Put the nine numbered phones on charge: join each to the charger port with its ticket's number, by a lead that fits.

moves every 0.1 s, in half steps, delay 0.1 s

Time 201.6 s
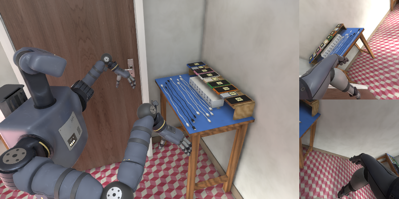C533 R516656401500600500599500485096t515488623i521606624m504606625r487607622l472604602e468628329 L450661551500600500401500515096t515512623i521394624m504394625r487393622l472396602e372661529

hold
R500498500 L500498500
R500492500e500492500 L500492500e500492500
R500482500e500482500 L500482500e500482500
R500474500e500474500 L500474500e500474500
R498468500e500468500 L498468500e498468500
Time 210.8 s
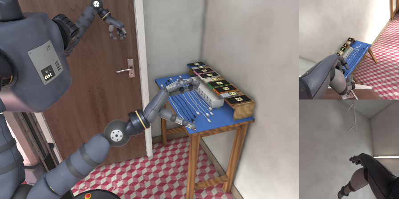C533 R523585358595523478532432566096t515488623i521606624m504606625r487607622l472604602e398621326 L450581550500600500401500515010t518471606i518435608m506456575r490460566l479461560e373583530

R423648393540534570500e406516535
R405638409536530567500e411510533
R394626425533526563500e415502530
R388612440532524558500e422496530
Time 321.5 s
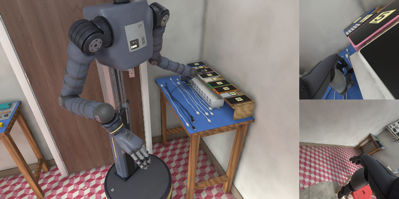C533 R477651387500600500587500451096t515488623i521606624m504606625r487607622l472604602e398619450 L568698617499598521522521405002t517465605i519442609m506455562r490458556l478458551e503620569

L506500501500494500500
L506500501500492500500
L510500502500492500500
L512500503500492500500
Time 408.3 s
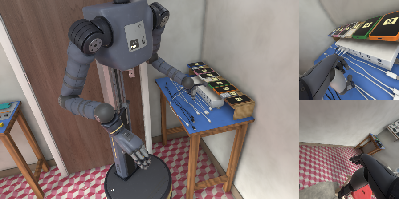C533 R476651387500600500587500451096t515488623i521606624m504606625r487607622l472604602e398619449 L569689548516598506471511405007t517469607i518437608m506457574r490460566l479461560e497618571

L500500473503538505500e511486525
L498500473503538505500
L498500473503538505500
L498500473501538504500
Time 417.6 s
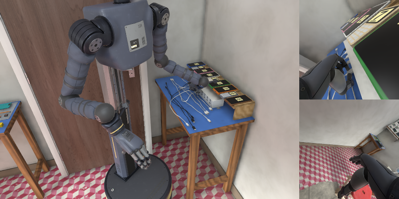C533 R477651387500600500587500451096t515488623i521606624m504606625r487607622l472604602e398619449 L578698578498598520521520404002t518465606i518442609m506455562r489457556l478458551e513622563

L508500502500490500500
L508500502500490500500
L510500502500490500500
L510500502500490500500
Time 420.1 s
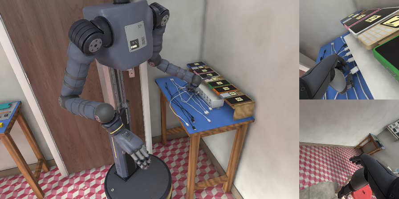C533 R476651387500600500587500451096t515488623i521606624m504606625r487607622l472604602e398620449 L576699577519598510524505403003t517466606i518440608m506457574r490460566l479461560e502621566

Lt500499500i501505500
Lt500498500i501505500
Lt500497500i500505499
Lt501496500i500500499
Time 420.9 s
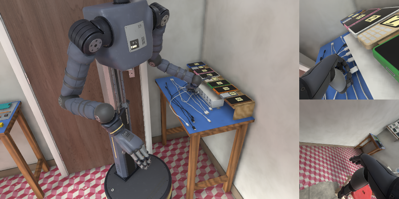C533 R476651387500600500587500451096t515488623i521606624m504606625r487607622l472604602e398620449 L576699577519598510524505403000t517461607i519445608m506457574r490460566l479461560e502621566

Lt500495500
L502500500t500495499
L504500501500496500500t500495499
L508500502500492500500t501494496i501507496
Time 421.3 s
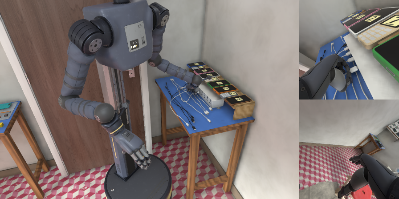C533 R476651387500600500587500451096t515488623i521606624m504606625r487607622l472604602e398620449 L576699577519598510524505403000t517458608i519444609m506457574r490460566l479461560e502621566

L510500500500492500500t503486489i503516490m500500497r500500497l500500498
L512500501500492500500t506477481i506523482l501500497
L516498502500492500500t507472474i507527476m500500497r500500497
L518498502500492500500t507472473i507527475m500500497r500500497l501499497
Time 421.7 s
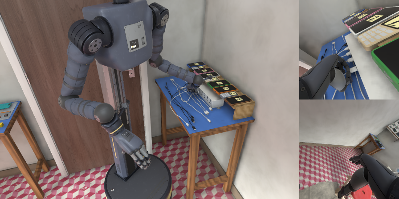C533 R476651387500600500587500451096t515488623i521606624m504606625r487607622l472604602e398620449 L577699577518598511530505405000t517455606i519447607m506457571r490460563l479461557e505622564

L520498502500494498500i507526476m500500497
L518500504500494500500t507473474m500500497r500500497l500500498
L520498504500492500500m500500497r500499497l500500498
L523498505500492498500m500500497l500500498
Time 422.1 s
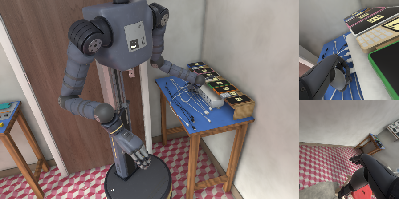C533 R476651387500600500587500451096t515488623i521606624m504606625r487607622l472604602e398620449 L578699577517598512535505406000t517455606i519446607m506457568r490460561l479461555e506623563

L525498506500494498500m500500497r500499497l500499498
L529498506500494498500i507527477l500499498
Lm500499498r500499498
Ll500499499
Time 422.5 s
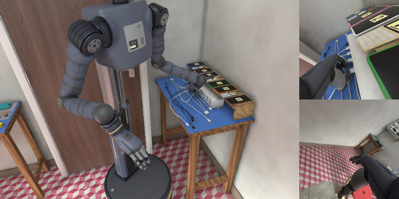C533 R476651387500600500587500451096t515488623i521606624m504606625r487607622l472604602e398620449 L578699577516598513540506409000t517454605i519445607m506456564r490459557l478460552e508624561

Lt507474475m500499499r500499499l500499499
Lr500499499
L525498508
L511498505t505482484i505521485m500500502r500500502l500501501
L498498502t501499496i501505496m500501507r500501503l501502506
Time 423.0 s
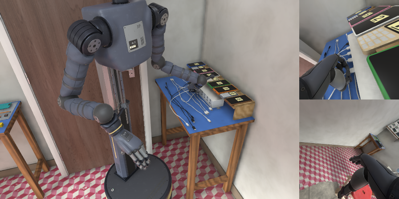C533 R476651387500600500587500451096t515488623i521606624m504606625r487607622l472604602e398620449 L578699577517598513540506409000t517454606i519445607m506455563r490457556l478459551e508624561

L492500498500502500500t501513501i499493500m500501507r500502508l501502505
L493500496500504502500t501514501i499490501r500501505
L489498495500508502500t501514503i499490502m500500502l500500502
L484490497500512500500t500506501i499495501m500500502r500500502
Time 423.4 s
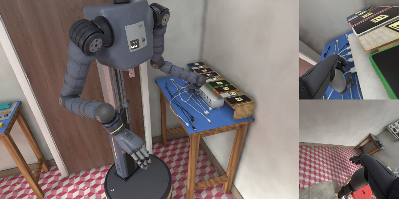C533 R477651387500600500587500451096t515488623i521606624m504606625r487607622l472604602e398620449 L577699576517598513538506408005t518467606i518438607m507456570r490459563l479461556e506624561

L484474497500512500500t500501500i499500500m500500504l500500502
L487460493500512500500t500498499i500502500r500500502e474486525
L489458477502522502500r500500502l500500502
L487464458503532505500
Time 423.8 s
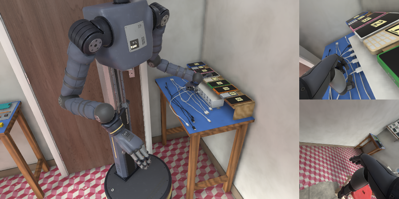C533 R476651387500600500587500451096t515488623i521606624m504606625r487607622l472604602e398620449 L574692575518598511529506405008t518470607i518436608m507457574r490459565l478461558e501622565

L485478439503538505500r500501501l501500501
L483490431503540505500
L481498428503540505500e488494510
L483500429501538504500e494494509
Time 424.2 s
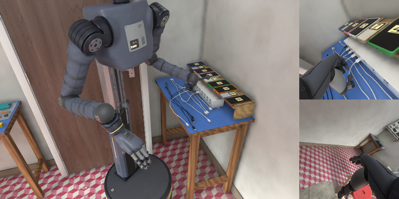C533 R476651387500600500587500451096t515488623i521606624m504606625r487607622l472604602e398620449 L570688560517598509498509400007t518469606i518437608m507456574r490460566l479461559e495619569

L485500429501538504500
L483500429503540505500
L483500429503540505500
L483500427501540504500
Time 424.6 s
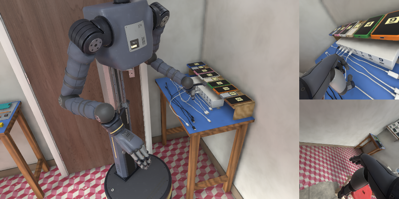C533 R477651387500600500587500451096t515488623i521606624m504606625r487607622l472604602e398619449 L567688547516599506473511404007t518469606i518437608m507456574r490460566l479461559e494619569

L483500427501538504500e510502502
L485500429503538505500
L485500429503540505500
L485500427501540504500
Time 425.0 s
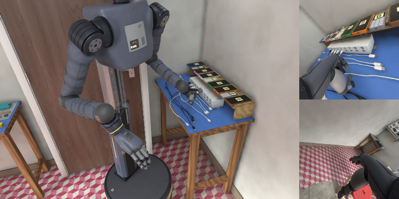C533 R477651387500600500587500451096t515488623i521606624m504606625r487607622l472604602e398620449 L563688529514599504443511419007t518469606i518437608m507456574r490460566l479461559e496619569

L483500427501538504500
L483500429503538505500
L483500429503540505500e522506493
L485500429503540505500e525506491
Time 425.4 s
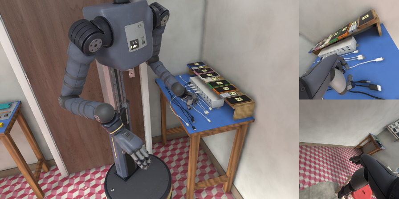C533 R476651387500600500587500451096t515488623i521606624m504606625r487607622l472604602e398620449 L560688513511599502422510438007t518469606i518437608m507456574r490460566l479461559e499621566

L485502429503540505500e521506486
L483502427501540504500e520508484
L483502427501538504500e522510482
L485506431501536504500
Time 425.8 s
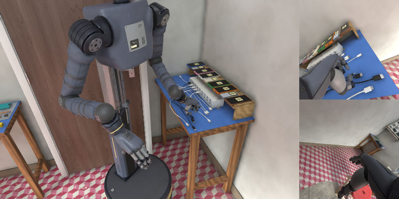C533 R477651387500600500587500451096t515488623i521606624m504606625r487607622l472604602e398620449 L556689498509600502407509464007t518469606i518437608m507456574r490460566l479461559e504623563

L488520450501530504500
L492532470501522504500
L497532487502512502500
L499526496
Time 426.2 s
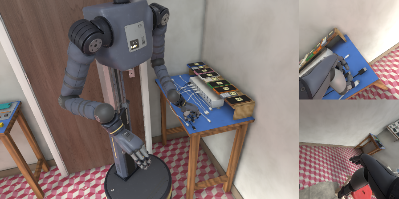C533 R477651387500600500587500451096t515488623i521606624m504606625r487607622l472604602e398620449 L554693490506600502402507479007t518469606i518437608m507456574r490460566l479461559e506624560

L500516500
L500508500498500500500
hold
hold
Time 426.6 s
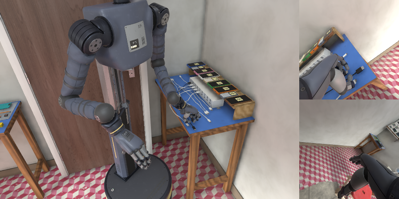C533 R476651387500600500587500451096t515488623i521606624m504606625r487607622l472604602e398620449 L554696490507600501402507480007t518469606i518437608m507456574r490460566l479461559e507624559

hold
L505512489500502500500
L510524475500504500500
L510530474
L508530481500502498500
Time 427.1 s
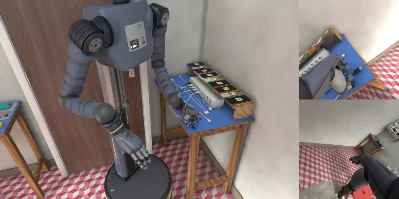C533 R476651387500600500587500451096t515488623i521606624m504606625r487607622l472604602e398620449 L555699488507600501402507481007t518469606i518437608m507456574r490460566l479461559e507625557

L504526491
L501518496500502500500
hold
hold
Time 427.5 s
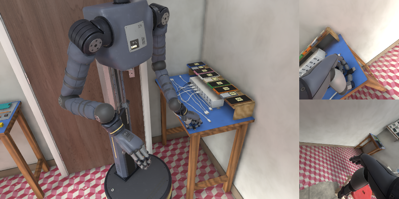C533 R476651387500600500587500451096t515488623i521606624m504606625r487607622l472604602e398620449 L556704485507600501402507483007t517468606i518437608m507456574r490460566l479461559e508626552

L502504502t500501501
hold
Lt500497501i501504500
Lt500496501i501505500
Li500505500
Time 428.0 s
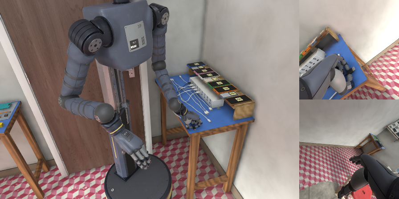C533 R476651387500600500587500451096t515488623i521606624m504606625r487607622l472604602e398620449 L556704485507600501402507483005t517467606i518439608m507456574r490460566l479461559e508626552

Lt500501500i500501499
Lt501498499i501504498m500500499r500500498l500500499
Lt501495497i501506496m500500497r500500497l500500497
Lt501493497i501507496
Li501507497m500500497r500500497l501500497
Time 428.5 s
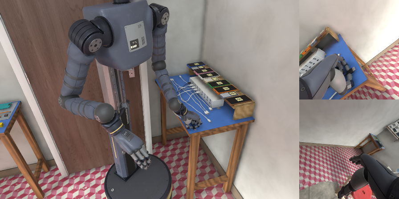C533 R476651387500600500587500451096t515488623i521606624m504606625r487607622l472604602e398620449 L556704485507600501402507483003t518466605i518441607m507456572r490460564l479461557e508626552

Lm500500497r500500497
Lm500500497l501499498
Lm500500497r500500497l500500498
L502502502t501491497i502509496m500500497l500500498
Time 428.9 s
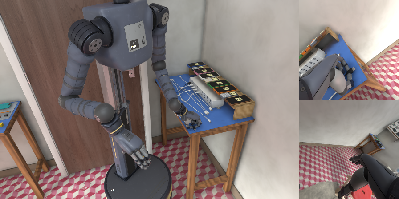C533 R476651387500600500587500451096t515488623i521606624m504606625r487607622l472604602e398620449 L556704485507600501402507483003t518466605i518441608m507456568r491460560l479460554e508626552

L501488504t502486493i503514492m500500497r499499497l500500498
L503472505500498500500t502485492i503515491m500500497l500499498e503496513
L505452507500488498500t502484491i503516491e500496510
L506438511500478498500m500499498r500499499l500499499
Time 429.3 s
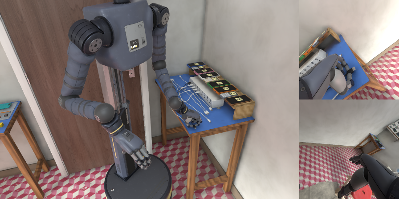C533 R477651387500600500587500451096t515488623i521606624m504606625r487607622l472604602e398620449 L557700486507600501402507482002t518465605i518441608m507456565r490460558l479460552e508626554

L507422514500470498500r500499499l500499499
L512414519501464496500t501485492
L518414529501462496500
L526420539501462496500r500499499e495502495
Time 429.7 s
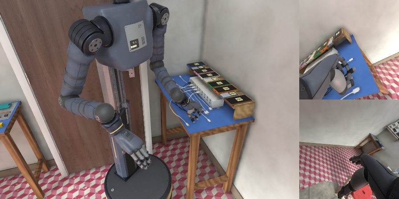C533 R476651387500600500587500451096t515488623i521606624m504606625r487607622l472604602e398619449 L559681490509600503410510456002t518465605i519442608m507455563r490459557l478459551e504626553

L537436553501462496500
L547456566503462497500
L549476574503464497500
L550488579501464496500e510496512
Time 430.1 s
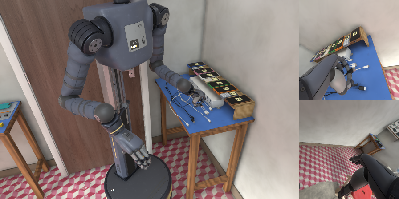C533 R477651387500600500587500451096t515488623i521606624m504606625r487607622l472604602e398620449 L567672502510599506424512436002t518465605i519442608m507455563r490458556l478459551e504626554

L547496582501462496500e511496515
L540500587501462496500
L530500588501462496500
L520500593501462496500
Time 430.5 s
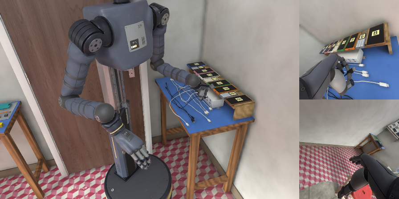C533 R477651387500600500587500451096t515488623i521606624m504606625r487607622l472604602e398620449 L576671520510599509444513418002t518465605i519442608m507455563r490458556l478459551e506625557

L510500594503464497500
L500500594503464497500e487490524
L493502595501462496500e485490523
L491506594501462496500
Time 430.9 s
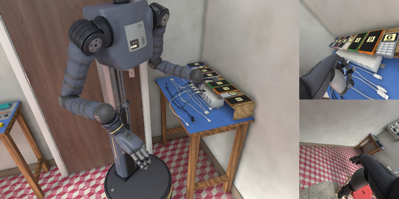C533 R476651387500600500587500451096t515488623i521606624m504606625r487607622l472604602e398619449 L578671542510599513472515405002t518465605i519442608m507455563r490458556l478459551e502623562

L488520590501462496500
L488534583501464496500
L491554568500464498500
L493570552500464498500
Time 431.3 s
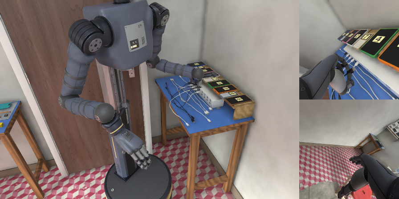C533 R476651387500600500587500451096t515488623i521606624m504606625r487607622l472604602e398619449 L575678560508598515499515401002t518465605i519442608m507455563r490458556l478459551e499623562

L497576532501466496500e521514470
L500572520503470497500
L503560515502478498500
L503548513500486500500
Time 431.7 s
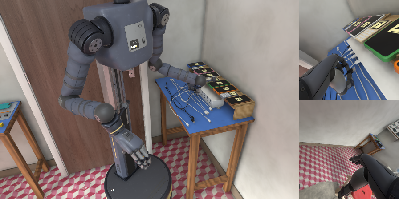C533 R477651387500600500587500451096t515488623i521606624m504606625r487607622l472604602e398620449 L575693566507598518521516404002t518465605i519442608m507455563r490458556l478459551e504626555

L506532510
L511518506
L509508504e513498507
L505504503e510496512
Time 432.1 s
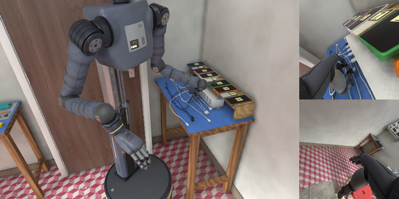C533 R476651387500600500587500451096t515488623i521606624m504606625r487607622l472604602e398620449 L576698567506598518524516404002t518465605i519442608m507455563r490458556l478459551e507626553

Le504496509
hold
hold
hold
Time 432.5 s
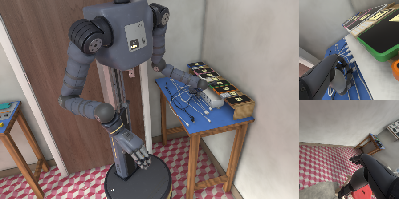C533 R477651387500600500587500451096t515488623i521606624m504606625r487607622l472604602e398619449 L577698567506598518524516404002t518465605i519442608m507455563r490458556l478459551e508626555

hold
hold
hold
Li503516489r500499500
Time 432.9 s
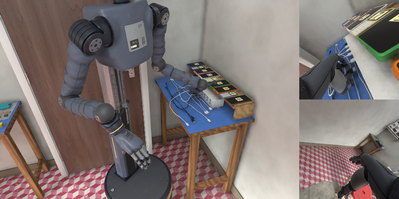C533 R477651387500600500587500451096t515488623i521606624m504606625r487607622l472604602e398619449 L577698567506598518524516404002t518465605i519442608m507455563r490458556l478459551e508626555

hold
hold
hold
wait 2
L508500500501500506500
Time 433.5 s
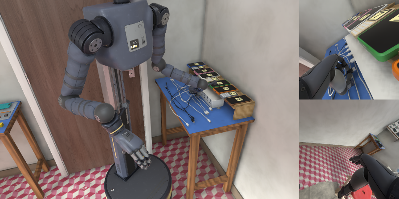C533 R477651387500600500587500451096t515488623i521606624m504606625r487607622l472604602e398619449 L577698567506598518524516404002t518465605i518442608m507455563r490457556l478459551e508626555

L516500502501502513500
L520498500500502510500
L514498501501500506500
L510498502
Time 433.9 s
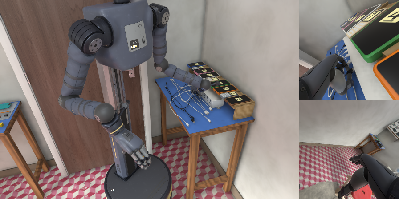C533 R477651387500600500587500451096t515488623i521606624m504606625r487607622l472604602e398619449 L580698568500598518522518404002t518465605i518442608m507455563r490457556l478459551e513626554

L508500502
L508500502500496500500
L508500502500494500500
L508500502500492500500
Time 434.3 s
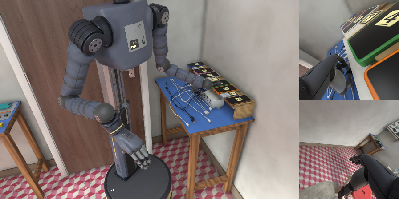C533 R476651387500600500587500451096t515488623i521606624m504606625r487607622l472604602e398619449 L581698568498598519524518405002t518465605i518442608m507455563r490457556l478459551e516626553

L508500502500490500500
L508500502500490500500
L508498502500490500500
hold
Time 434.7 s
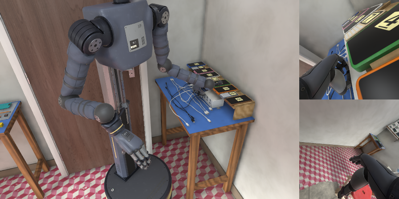C533 R476651387500600500587500451096t515488623i521606624m504606625r487607622l472604602e398619449 L582698568497598518530518406002t517465605i518442608m507455563r490457556l478459551e518626551

L505500503
hold
hold
L502500500t502489495i503513492
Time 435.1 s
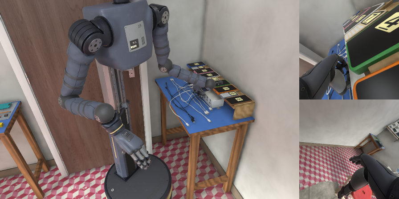C533 R476651387500600500587500451096t515488623i521606624m504606625r487607622l472604602e398619449 L582698568497598518531518407002t516465605i518442608m507455563r490457556l478459551e519626551

L500500500t501496499i501505498
Lt500501500i500499500
L498500500498500500500t500502500i500498500
L488502497497502495500t500503500i500497499
L479504495496506489500t500504501i500497499
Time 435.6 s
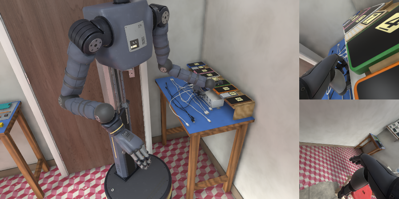C533 R477651387500600500587500451096t515488623i521606624m504606625r487607622l472604602e398619449 L582698568497598518531518407004t516466605i518440609m507455563r490457556l478459551e518626551

L478504497494508482500t500503500
L486502499492510480500i499497500m500501502r500501502l500501501
L490500500493510478500t501500500m500501506l500501503e457490536
L494500499492510480500i500499500m500502507r500502506l500501503e467486546
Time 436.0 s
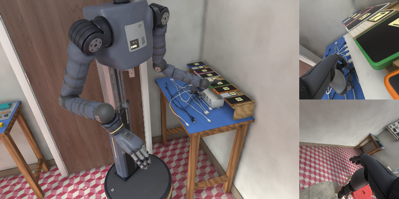C533 R476651387500600500587500451096t515488623i521606624m504606625r487607622l472604602e398619449 L579699567509599514528511405009t516470606i518437608m507456564r490457557l478459551e509626554

L498502500495508487500m500500506r500501504l501501505
Lm500500505
Lr500500502l500500503
Ll500500502
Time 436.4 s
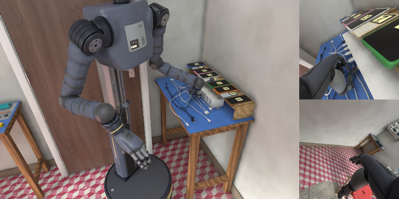C533 R476651387500600500587500451096t515488623i521606624m504606625r487607622l472604602e398620449 L578699567520598510524505403009t517470606i518435608m507457572r490459562l479461557e504624560

Lt501496501i500505500m500500501r500501504l500500503
hold
Lt501496500i501505500
Li501506500
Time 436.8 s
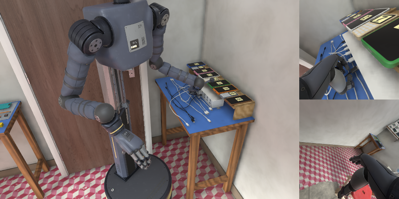C533 R477651387500600500587500451096t515488623i521606624m504606625r487607622l472604602e398620449 L579699567520598510524505403004t517467607i518440608m507457574r490460566l478461560e504624560

hold
Lt500498500i501506500
Lt500498500i501505499
Lt500497500i501505499
